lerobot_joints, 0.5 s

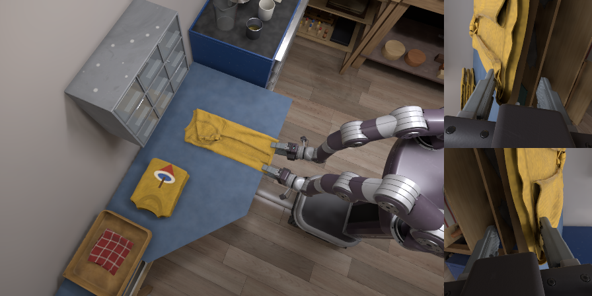R joints -24 90 28 63 18 -69 -88, 555 -39 742, 93 9 -37, 37 0 93, 59. L joints -15 77 63 33 9 -62 -89, 553 89 742, 92 -11 -37, -37 0 -93, 57. Torso joints 776. Base. Camera 632 458 1957, 13 -30 -94, -91 -41 0
{"right_j1.pos": -24.2, "right_j2.pos": 89.8, "right_j3.pos": 27.9, "right_j4.pos": 62.8, "right_j5.pos": 18.4, "right_j6.pos": -69.1, "right_j7.pos": -87.6, "right_grip.pos": 62, "left_j1.pos": -14.9, "left_j2.pos": 77.5, "left_j3.pos": 62.8, "left_j4.pos": 33.2, "left_j5.pos": 8.7, "left_j6.pos": -62.0, "left_j7.pos": -88.8, "left_grip.pos": 61, "t1.pos": 776.4, "forward.pos": 0.0, "left.pos": 0.0, "turn_left.pos": 0.0}

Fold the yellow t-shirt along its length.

{"right_j1.pos": -25.0, "right_j2.pos": 89.3, "right_j3.pos": 29.1, "right_j4.pos": 64.0, "right_j5.pos": 19.0, "right_j6.pos": -70.7, "right_j7.pos": -86.8, "right_grip.pos": 62, "left_j1.pos": -15.6, "left_j2.pos": 76.4, "left_j3.pos": 64.6, "left_j4.pos": 34.4, "left_j5.pos": 9.2, "left_j6.pos": -63.4, "left_j7.pos": -88.5, "left_grip.pos": 60, "t1.pos": 776.1, "forward.pos": 0.1, "left.pos": 0.0, "turn_left.pos": 0.0}
